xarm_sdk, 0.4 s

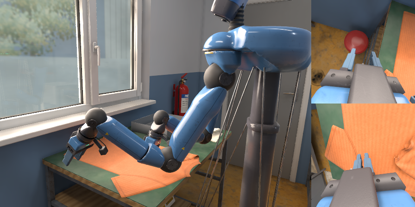R 390 130 63, 26 19 -95, -7 -97 -21, 10. L 609 389 155, 57 -9 -82, -17 -99 0, 45. Base. Camera 64 1064 546, 29 -94 -20, -95 -30 2
right.set_servo_cartesian([390.4, 130.0, 63.2, -167.3, -13.9, -7.0])
right.set_gripper_position(92)
left.set_servo_cartesian([608.7, 389.0, 155.3, -179.8, -35.0, -9.6])
left.set_gripper_position(411)
base.move(0.0, 0.0, 0.0)

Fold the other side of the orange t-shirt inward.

right.set_servo_cartesian([390.8, 134.0, 62.4, -167.8, -13.9, -6.9])
left.set_servo_cartesian([609.1, 393.1, 153.2, -180.2, -35.0, -9.4])
base.move(3.3, 69.6, 1.6)
